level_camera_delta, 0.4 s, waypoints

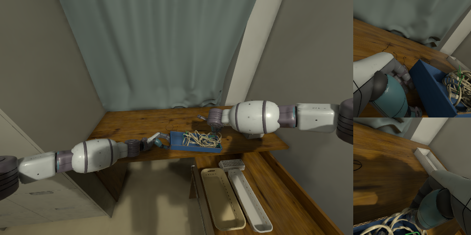R 272 585 610, 2 100 1, 66 -2 75, 0, tips 22 57 152, 24 74 154, 9 55 79. L -45 616 552, 87 49 -3, -3 0 -100, 41, tips 21 -27 153, 30 -88 155, 6 -89 154. Base. Head 0 36. Camera 750, 0 58 81, 100 0 0

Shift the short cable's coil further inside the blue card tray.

R500502499499501500500t500507497i501491497m500500501 L490496498500500500499t500500500i500500500m500500500 B499500500
